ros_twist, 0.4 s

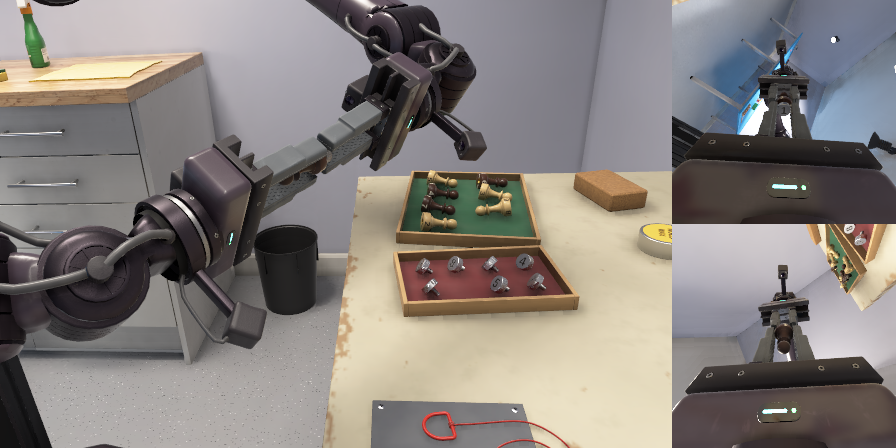R 446 285 192, -7 99 12, -53 7 -85, 26. L 442 319 197, 12 -98 -14, 48 -7 88, 19. Camera 803 -10 350, -67 61 -43, 69 72 -5

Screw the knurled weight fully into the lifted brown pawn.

right_twist: {linear: {x: 0.001, y: -0.001, z: -0.001}, angular: {x: -0.26, y: 2.17, z: 0.31}}
right_gripper: {position: 0.000}
left_twist: {linear: {x: -0.001, y: 0.000, z: 0.001}, angular: {x: 0.26, y: -2.15, z: -0.30}}
left_gripper: {position: 0.013}
